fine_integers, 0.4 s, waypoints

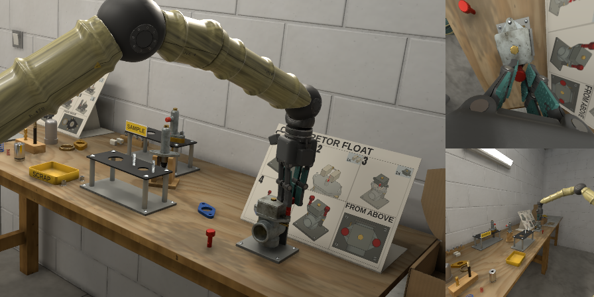R 939 -252 158, 0 0 -100, 99 -16 0, 18. Base. Camera 111 -1135 595, 55 79 -27, 83 -55 9
93868,-25180,15775,23884,20319,4,1801,0,0,0

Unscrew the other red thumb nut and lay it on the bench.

93897,-25237,15833,12989,28557,22,975,4,0,-1
